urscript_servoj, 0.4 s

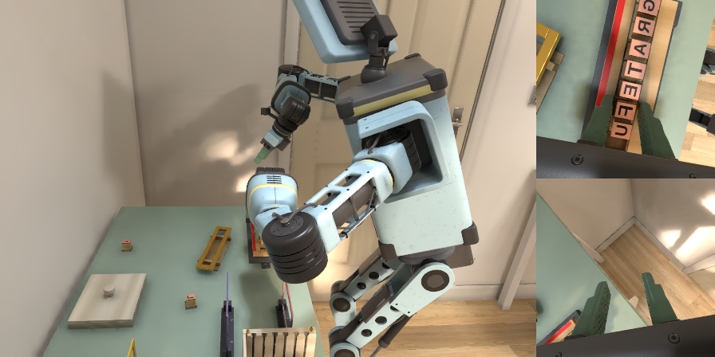R joints 119 27 -97 134 -116 100 121, 411 -105 168, 51 -13 -85, -26 -97 0, 38. L joints 86 58 -84 136 -113 69 3, 346 161 47, 9 -31 -95, -97 -26 -1, 30. Torso joints 437. Base. Camera 199 1078 651, 14 -90 -42, -98 -17 4
servoj([2.0840, 0.4754, -1.6975, 2.3392, -2.0283, 1.7387, 2.1037]) # right
rq_move(167) # right
servoj([1.5029, 1.0192, -1.4662, 2.3770, -1.9761, 1.2090, 0.0449]) # left
rq_move(186) # left
set_torso([0.437])
set_base([0.000, 0.000, 0.0000])

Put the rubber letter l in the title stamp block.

servoj([1.5358, 1.0244, -1.4364, 2.3946, -1.9261, 1.2393, 0.0575]) # left
rq_move(155) # left
